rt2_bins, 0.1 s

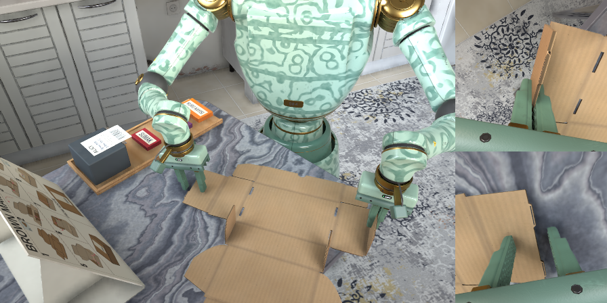R 526 -196 17, 1 15 -99, -7 -99 -15, 40. L 558 241 36, 0 -8 -100, -9 -99 8, 2. Base. Camera 1196 124 752, -72 -24 -65, -28 96 -5

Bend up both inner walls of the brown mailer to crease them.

0 127 130 128 128 128 127 162 128 128 128 128 128 128 255 128 128 128
